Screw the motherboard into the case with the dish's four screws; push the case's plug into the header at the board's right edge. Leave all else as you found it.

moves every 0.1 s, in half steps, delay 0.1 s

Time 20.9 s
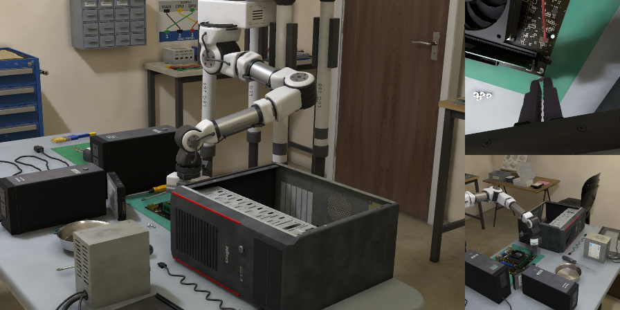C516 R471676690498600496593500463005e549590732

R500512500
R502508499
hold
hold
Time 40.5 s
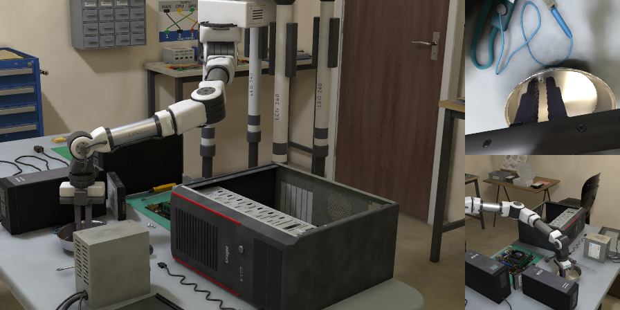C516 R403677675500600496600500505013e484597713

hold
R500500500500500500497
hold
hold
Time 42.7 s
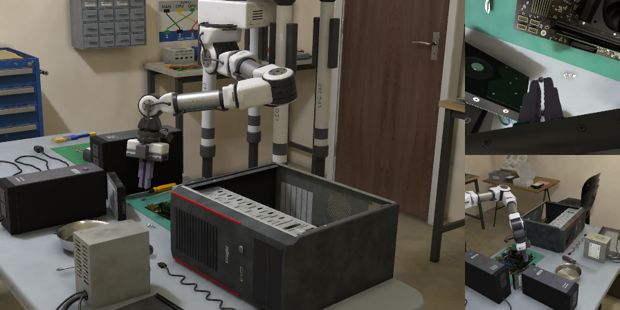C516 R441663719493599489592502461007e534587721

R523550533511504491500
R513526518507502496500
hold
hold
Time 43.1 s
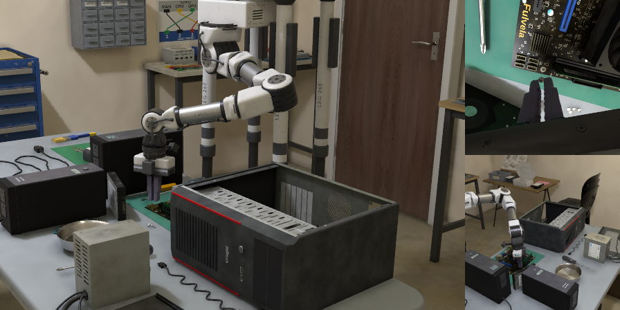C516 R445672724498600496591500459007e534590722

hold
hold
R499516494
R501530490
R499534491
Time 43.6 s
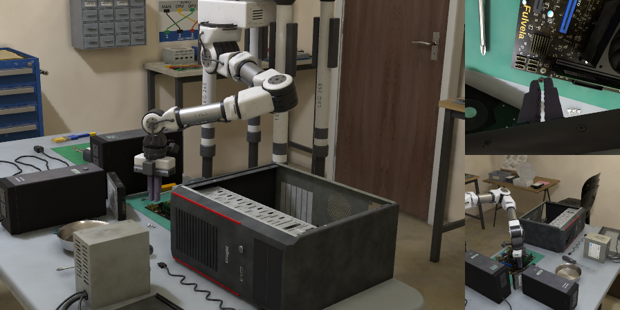C516 R445673724498600496591500459007e534591722

R500526496
R499518498
R502514499
hold
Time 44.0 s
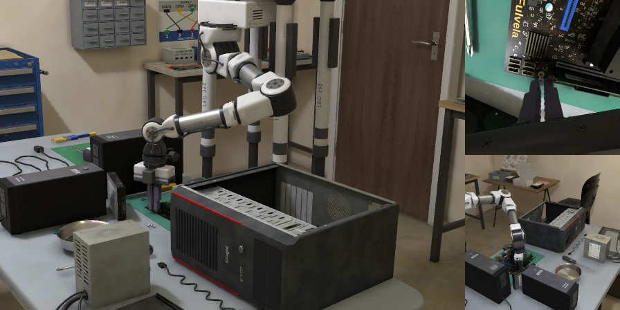C516 R445678723498600496591500459007e533593722

R500502500
hold
hold
R501500502500500500508
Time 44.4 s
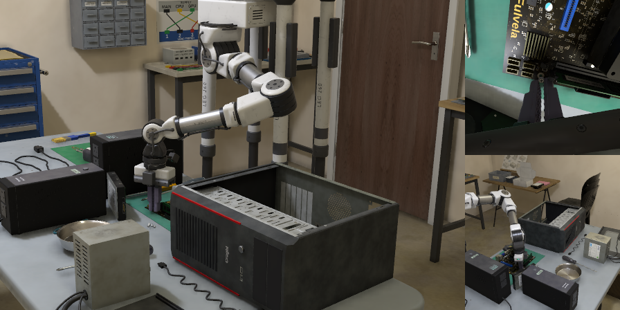C516 R445679723498600496591500459006e533593722

hold
R502500503
hold
R501502502
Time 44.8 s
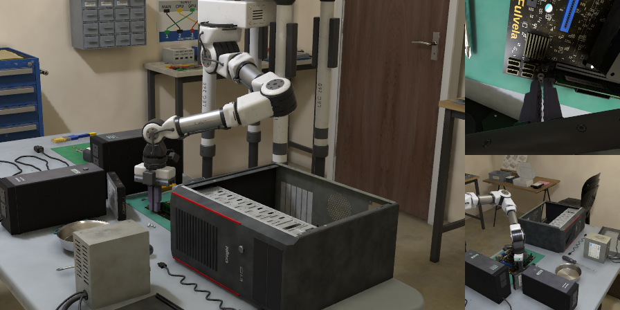C516 R445679723498600496591500459005e533593722

R500506500e499510503
hold
hold
hold
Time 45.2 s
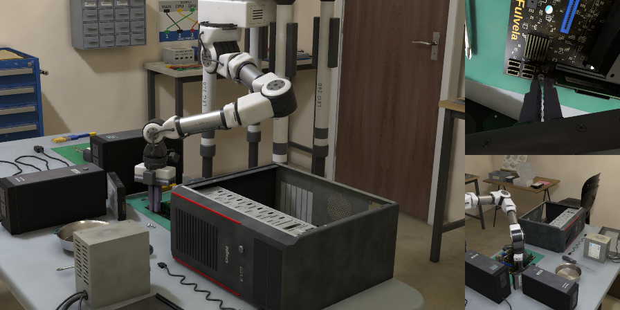C516 R445679723498600496591500459005e534594722

hold
R501504502
hold
hold
hold
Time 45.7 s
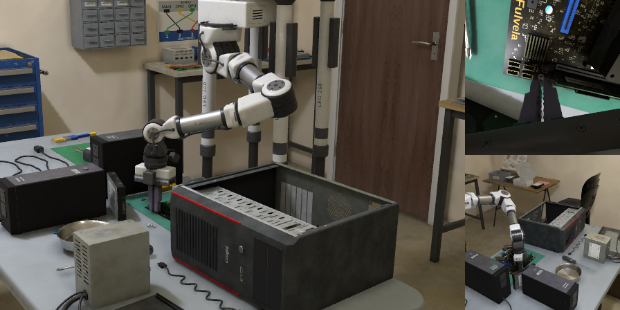C516 R445679723498600496591500459005e534594722

hold
R499504503
hold
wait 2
R498504501
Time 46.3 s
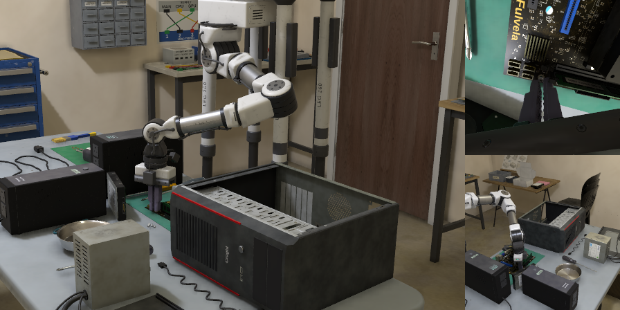C516 R445679723498600496591500459005e534594722

hold
hold
R497504499
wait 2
R499504498
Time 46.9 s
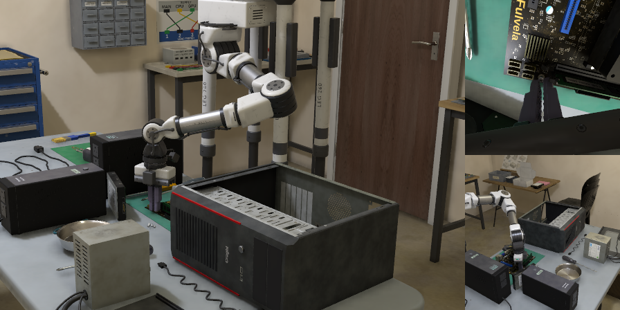C516 R445679723498600496591500459005e533594722

R501504497
hold
hold
hold
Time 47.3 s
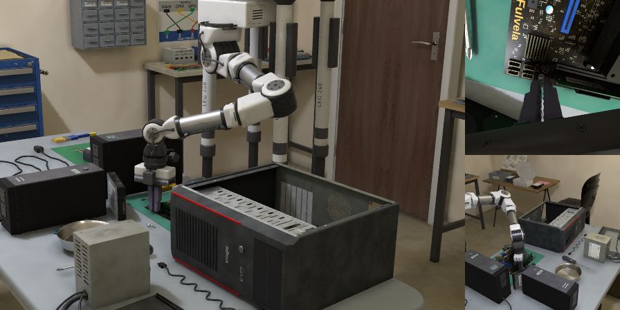C516 R445679723498600496591501459005e534593722

R502504499
hold
hold
hold
R503504501
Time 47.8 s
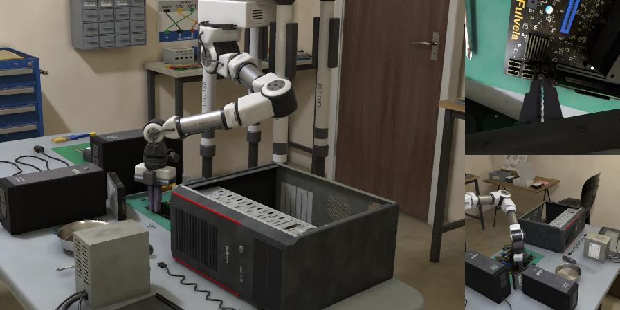C516 R445679723498600496591501459005e534593722

hold
hold
hold
R501504502
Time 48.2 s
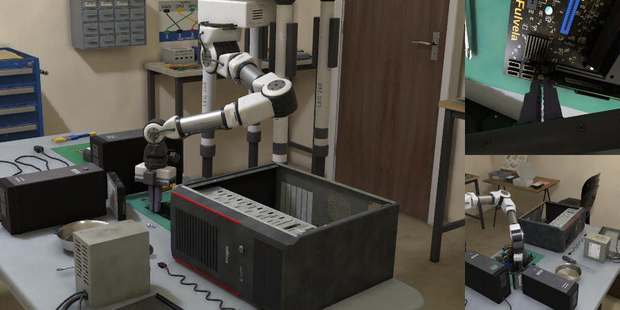C516 R445679723498600496591501459005e534593723

R499504503
hold
hold
R497502502
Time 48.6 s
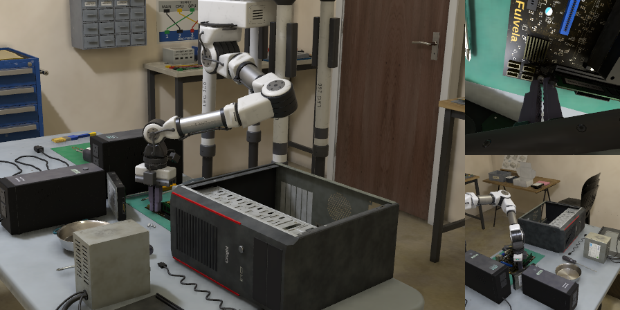C516 R445679724498600496591500459005e534594722

R496502500
hold
hold
hold
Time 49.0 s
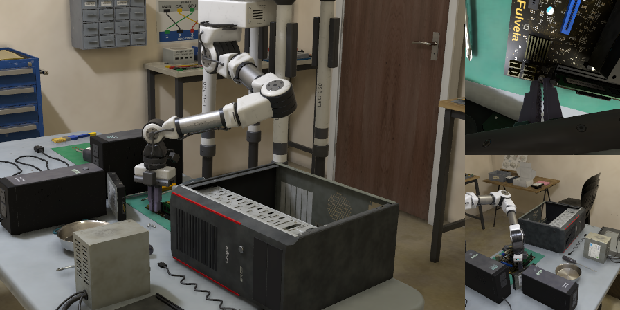C516 R445679724498600496591500459005e533594722

R497502499
R496502498
hold
hold
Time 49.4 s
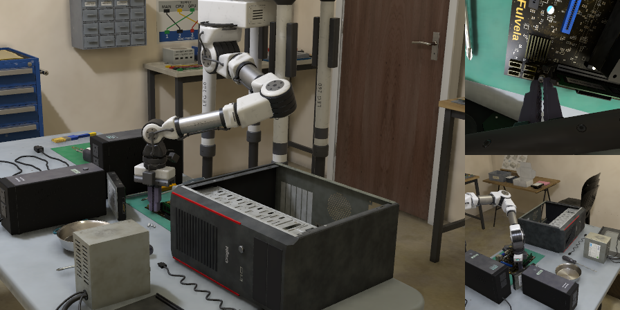C516 R445679723498600496591500459005e533594722

R500502496
R501502495
hold
hold
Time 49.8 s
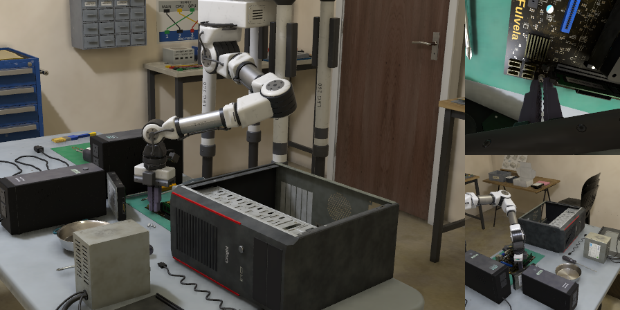C516 R445679723498600497591500459005e533593722

hold
R503502498
hold
hold
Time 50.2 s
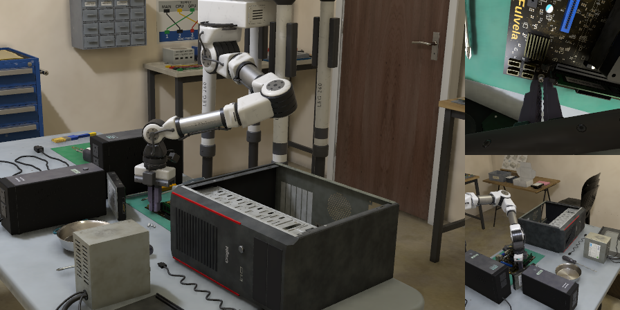C516 R445679723498600496591501459005e534593722

R503502501
R504502502
hold
hold
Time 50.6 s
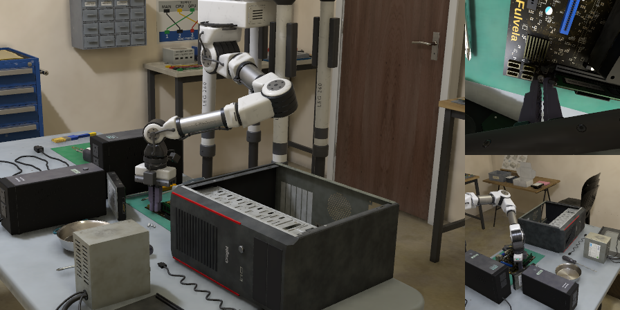C516 R445679723498600496591501459005e534593723

hold
hold
R499500498
hold
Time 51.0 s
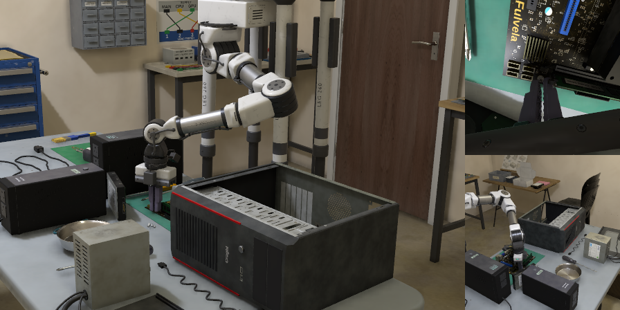C516 R445679723498600496591501459005e534593723

R497500499
hold
hold
hold
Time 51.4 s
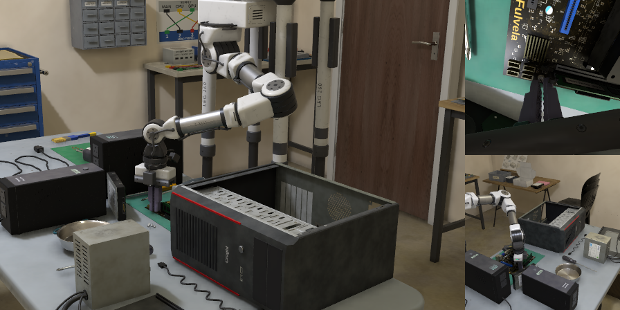C516 R445679723498600496591500459005e534593722

R500500500500500500510
R500500500500500500507
hold
hold
hold
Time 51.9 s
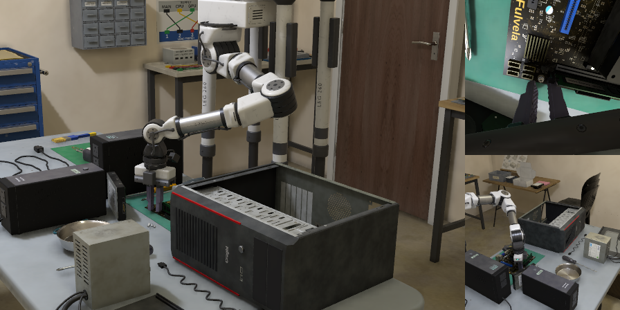C516 R445679723498600496591500459012e534593722

hold
hold
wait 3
R498480497
R495460491498498501500
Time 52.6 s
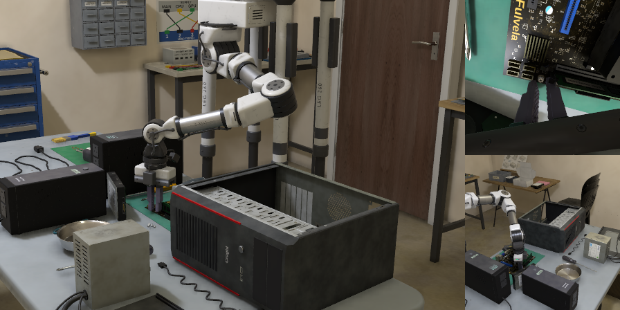C516 R445679723498600496591500459012e534593722

R489444476489490502500e499474494
R482442457478480506500e495484496
R472448435470468508500
R466460418467458507500
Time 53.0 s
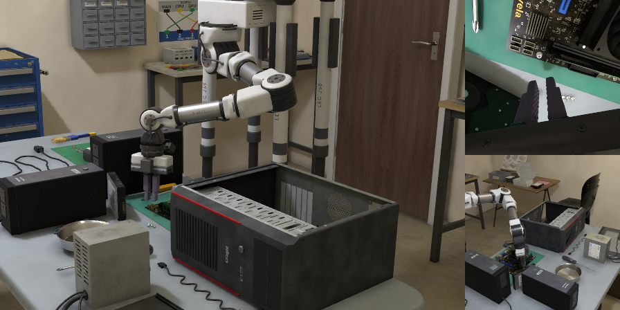C516 R442667715496599483596499471012e533589721

R461474405475446501500
R458484395487436494500e418514469
R458494391494430490500
R458498391496428486500
